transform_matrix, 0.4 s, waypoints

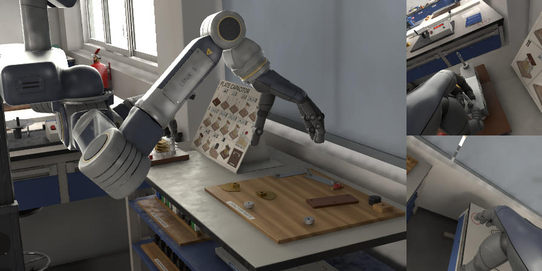R 401 -490 360, 0 0 -100, 97 -26 0, 96, tips 15 -12 123, 21 106 124, 4 106 125, -13 107 122, -28 104 102. L 583 669 74, 25 8 -96, 16 -99 -4, 5, tips 18 -32 107, 18 -60 109, 6 -45 63, -10 -43 56, -22 -42 51. Base. Camera -171 -1481 651, 37 90 -24, 92 -39 -5
right matrix: 0.258 0.966 -0.001 0.401 0.966 -0.258 -0.003 -0.490 -0.003 0.000 -1.000 0.360; gripper: 0.096; thumb: 0.015 -0.012 0.123; index: 0.021 0.106 0.124; middle: 0.004 0.106 0.125; ring: -0.013 0.107 0.122; little: -0.028 0.104 0.102
left matrix: 0.953 0.162 0.255 0.583 0.148 -0.986 0.076 0.669 0.263 -0.035 -0.964 0.074; gripper: 0.005; thumb: 0.018 -0.032 0.107; index: 0.018 -0.060 0.109; middle: 0.006 -0.045 0.063; ring: -0.010 -0.043 0.056; little: -0.022 -0.042 0.051
base: 0.000 0.000 0.000

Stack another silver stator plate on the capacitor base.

right matrix: 0.258 0.966 0.005 0.400 0.966 -0.258 -0.002 -0.491 0.000 0.005 -1.000 0.360
left matrix: 0.953 0.162 0.255 0.583 0.147 -0.986 0.077 0.669 0.264 -0.035 -0.964 0.074; gripper: 0.006; thumb: 0.018 -0.031 0.107; ring: -0.010 -0.042 0.057; little: -0.021 -0.042 0.051
